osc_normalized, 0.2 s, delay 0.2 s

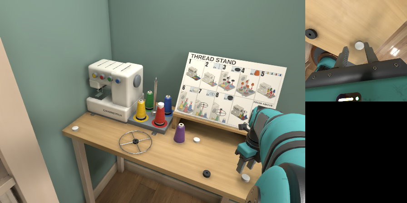R 15 -473 55, 1 0 -100, -69 -72 -1, 43. Base. Camera 164 133 632, 32 -80 -51, -92 -39 4

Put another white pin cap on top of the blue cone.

[0.000, 0.001, -0.002, 0.000, 0.000, 0.000, 0.22, 0.000, 0.000, 0.000]
